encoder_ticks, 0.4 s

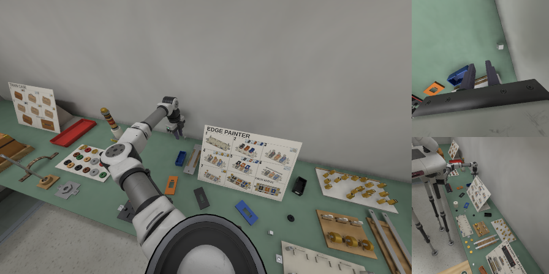R joints -51 84 91 69 92 88 102, 840 164 93, -3 -6 -100, 87 -49 1, 24. Torso joints 676. Base. Head 0 46. Camera 251 0 689, 70 0 -72, 0 -100 0
1469,3002,3080,2831,3094,3044,3205,24,676,0,0,2048,2049,2569

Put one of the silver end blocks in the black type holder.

1463,2960,3036,2762,3028,3023,2982,24,676,0,0,2048,2049,2569
